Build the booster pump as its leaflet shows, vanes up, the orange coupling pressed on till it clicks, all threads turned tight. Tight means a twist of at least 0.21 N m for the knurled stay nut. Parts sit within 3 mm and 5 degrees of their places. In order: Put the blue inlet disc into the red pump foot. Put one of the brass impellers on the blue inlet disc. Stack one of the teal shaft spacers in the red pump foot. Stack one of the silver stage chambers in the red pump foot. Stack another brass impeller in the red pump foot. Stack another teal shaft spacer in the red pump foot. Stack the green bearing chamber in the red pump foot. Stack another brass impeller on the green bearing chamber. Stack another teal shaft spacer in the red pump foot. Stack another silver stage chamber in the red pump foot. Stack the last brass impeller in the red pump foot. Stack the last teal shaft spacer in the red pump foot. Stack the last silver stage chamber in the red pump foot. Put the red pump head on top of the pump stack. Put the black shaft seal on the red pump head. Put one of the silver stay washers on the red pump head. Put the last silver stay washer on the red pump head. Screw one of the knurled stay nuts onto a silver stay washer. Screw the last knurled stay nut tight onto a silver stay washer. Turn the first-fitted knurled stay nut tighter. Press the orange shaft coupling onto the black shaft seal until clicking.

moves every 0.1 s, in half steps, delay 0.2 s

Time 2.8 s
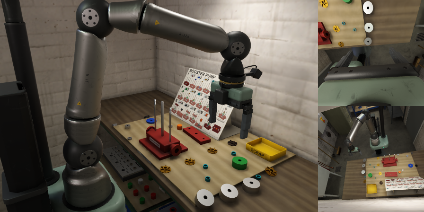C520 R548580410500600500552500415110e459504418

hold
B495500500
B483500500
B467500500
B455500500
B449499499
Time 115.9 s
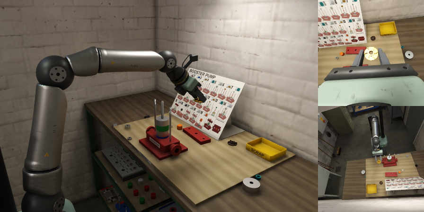C520 R535582489561571536551500414042e424539418

R402498543
R404500541
R413506537
R430512530
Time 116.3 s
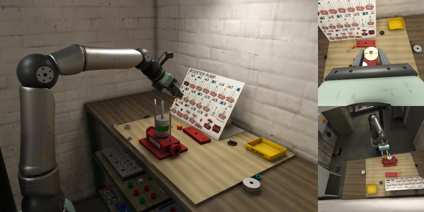C520 R513581498560571537552500415042e419537408

R459522518
R483526507
R496520503
R498510500
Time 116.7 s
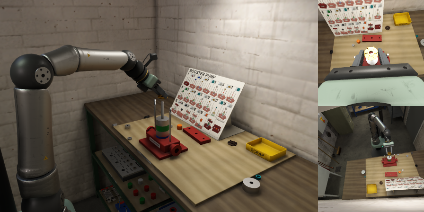C520 R503585503560571537552500415042e418537406

hold
hold
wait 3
R500508500
R500516498
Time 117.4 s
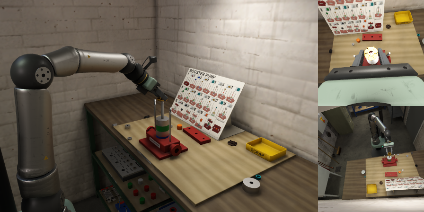C520 R503587503560571537552500415042e418537406

R500520498
R500524500
R500540500
R500554500
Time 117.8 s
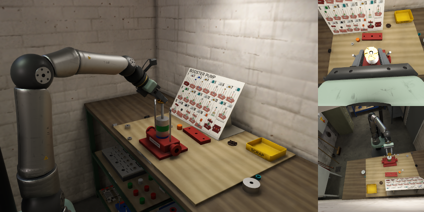C520 R503590502560571537552500415042e418537407

R500564500
R500566500
R500548500
R500528500e492500514
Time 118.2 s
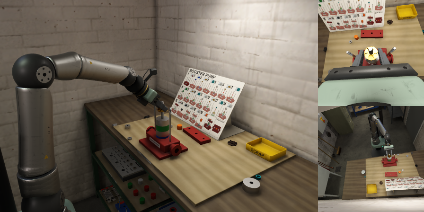C520 R503603503560571537552500415042e417537410

Re493500507
R498502500
hold
R500500500
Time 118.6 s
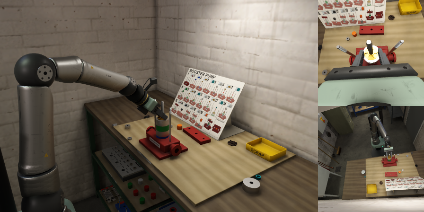C520 R503608503560571537552500415042e416537412

R500500500500500500514
hold
hold
hold
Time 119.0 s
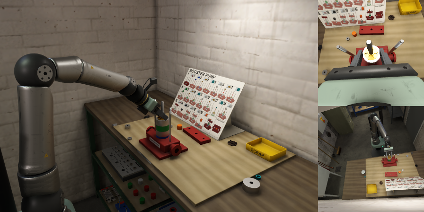C520 R503608502560571537552500415056e416537412

R500498498
R493490493
R483480487
R475468474500504500500
R474464462500510502500
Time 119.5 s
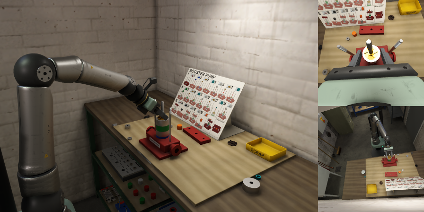C520 R502607501560571537552500415056e417537408

R491474451498520502500
R507490444498530502481
R517500440499534504500
R522502437499536504500
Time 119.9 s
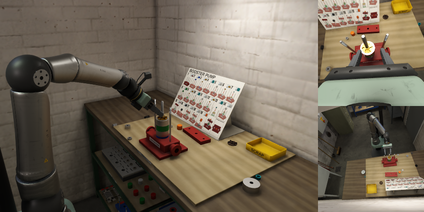C520 R498601492563572529542500409056e419536397

R527506438497536505500
R531508439499536504500
R540510441499536504500
R546512442499536504500
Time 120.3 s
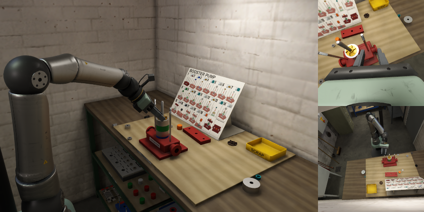C520 R504601478566574511516500401037e419536397

R554516445499536504500
R563520447501536504500
R576526453501534504500e500512586
R585532455501532504500
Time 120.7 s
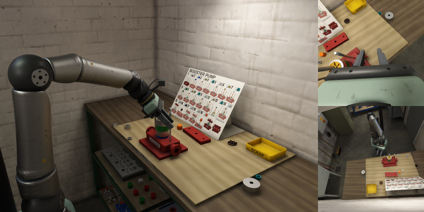C520 R515605465564576492488500401037e419537407

R590534468501528504500
R596536471501526504500
R595536477500522502500
R594536480502520502500
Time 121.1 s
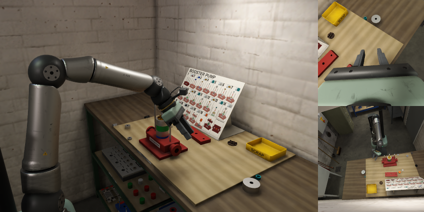C520 R534612456558579478464500407037e425543430

R594536480502522502500
R596538479500522502500
R596536481500520502500
R596536479502520500500
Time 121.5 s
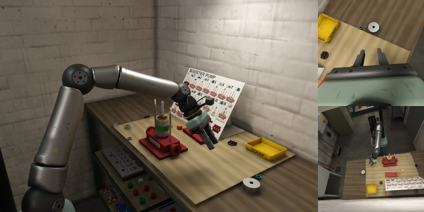C520 R555620451551580469448500414037e443555444

R594536480502522500500
R592536480502522502500
R590536483502520502500
R584532484502518500500
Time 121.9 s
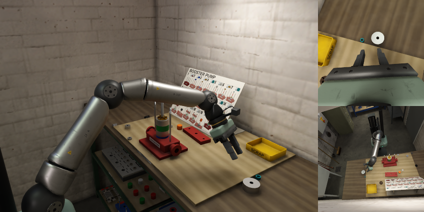C520 R577628447544581461435500424037e466572449

R563524488502512500500
R537512493502508500500
R518502497
R506502499
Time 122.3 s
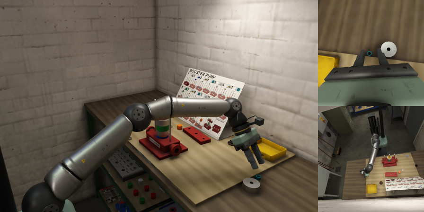C520 R592635443538582457426500433037e483589444

hold
hold
hold
R500512502
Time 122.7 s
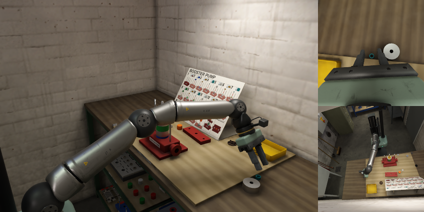C520 R594635443538582457425500434037e484590444

R500528502
R498544500
R498550500
R500542500
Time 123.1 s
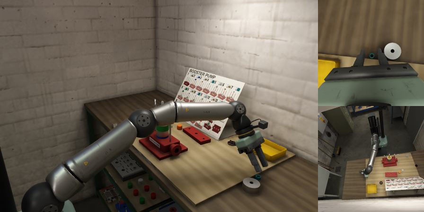C520 R594639443538582457425500433037e484590445

R500528500
R500512500
hold
hold
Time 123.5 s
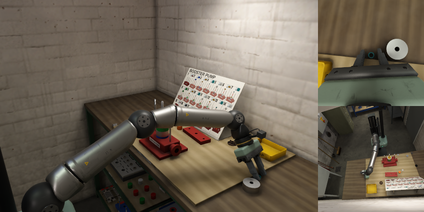C520 R594647443538582457425500433037e483592447

R500500502500500500477
hold
R500500500
hold
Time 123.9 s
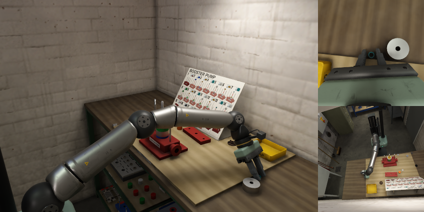C520 R594647443538582457425500433018e484592447

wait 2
R500486500
R496468501500498500500
R487444509500492500500
R477430517500484500500
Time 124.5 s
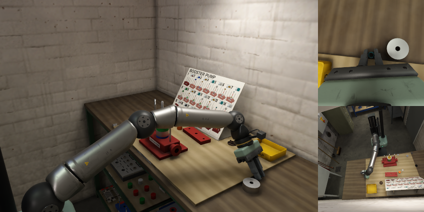C520 R594645443538582457425500433018e483591446

R465430527500476500500
R454438533500468500500
R446444537498464500500
R446444537498466500500
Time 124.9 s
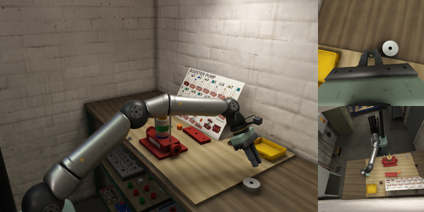C520 R587631448545582464436501423018e471576447

R448446539500466500500
R446446539500466502500
R446446537500464502500
R446446539500464500500
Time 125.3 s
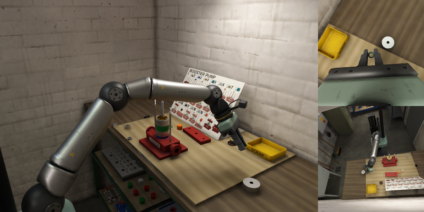C520 R575618456553582477460500408018e457561443

R446446539500466500500
R446446539500466500500
R446446537500464502500
R444444537500464502500
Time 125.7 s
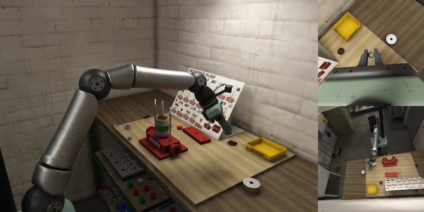C520 R563606465557582492486500401018e445550434

R444446539500466500500
R441446540500466500500
R437448543500464502500
R433448545500466502500
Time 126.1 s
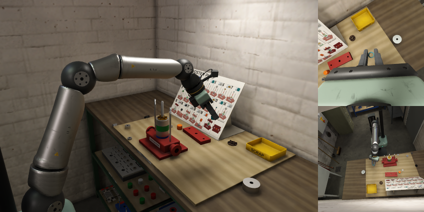C520 R551594474557582508514500401018e437544425

R426456549500468500500
R418462552502470500500
R415472553500474500500
R413482554500480500500
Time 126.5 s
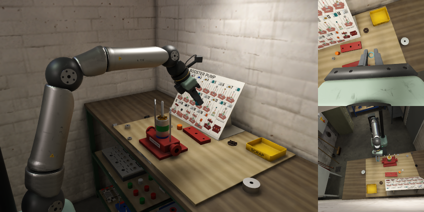C520 R535583485553582522539500408018e430540417

R411494556500486500500
R415502553500490502500
R427514545
R441522534500498500500
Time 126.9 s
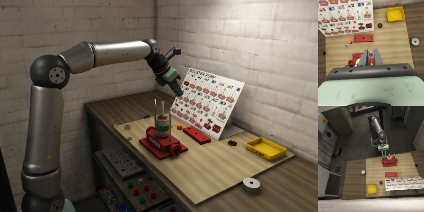C520 R515580497550582530551500414018e424538414

R465530521
R485530509
R498520502
R500508500
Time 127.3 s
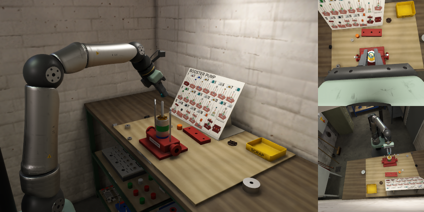C520 R504585503549582530553500415018e422538413

hold
hold
hold
hold
hold
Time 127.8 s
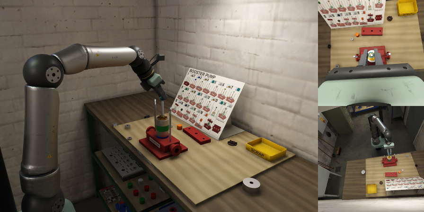C520 R504587503549582530553500415018e422538413

R500508500
R500516500
R500520500
R500524500
R500534500
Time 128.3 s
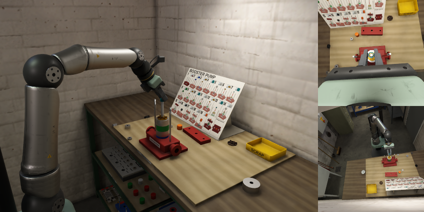C520 R504590503549582530553500415018e422538413

R500546500
R500556500
R500558500
R500544500
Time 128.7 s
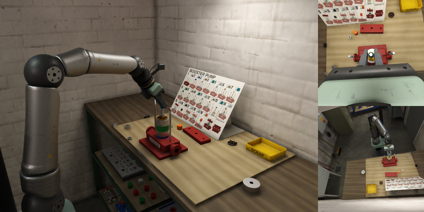C520 R504600503549582530553500415018e422538414

R500526498
hold
R500502500
hold
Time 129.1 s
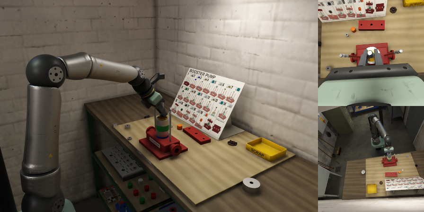C520 R504606503549582530553500415018e423538415

hold
R500500500500500500513
hold
hold
hold
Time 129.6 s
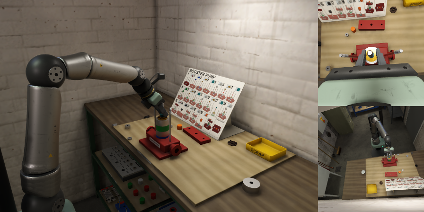C520 R504606503549582530553500415031e423538415

R500498500
R493488495
R486474489
R477456478
R475442466500500500540
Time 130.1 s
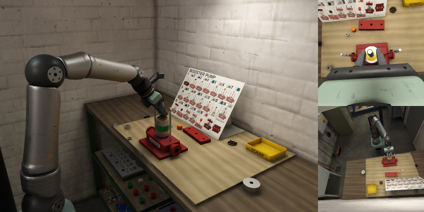C520 R503603502549582530553500415031e422538413

R491440445500502500540
R513450428500506500540
R535468418500512500512
R553486414500520500500
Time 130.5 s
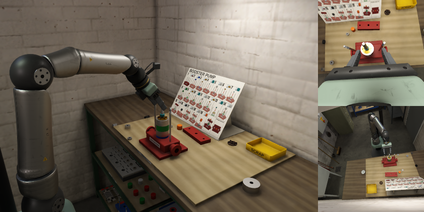C520 R501591490550582530551500414073e418536401

R568508420500528502500
R576524428500532500500
R580538440498534500500
R581546446498534500500
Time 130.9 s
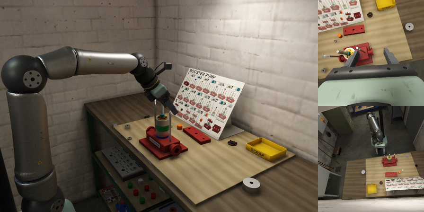C520 R515592473554582520533501406076e418536399

R582550450500534500500
R582550448500536500500
R582550450500536498500e538514562
R580550452500534498500
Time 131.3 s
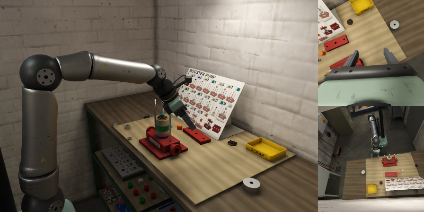C520 R533603461557582504507500400076e426538409

R577550455500534500500
R580550448500536500500
R580550450500536498500
R578550452500534498500
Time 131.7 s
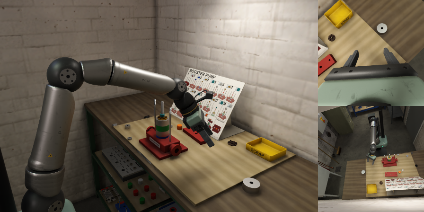C520 R551614449556582488479500402076e437543424

R578552452500534500500
R576550451500534500500
R574548453500532500500
R567544458500530500500
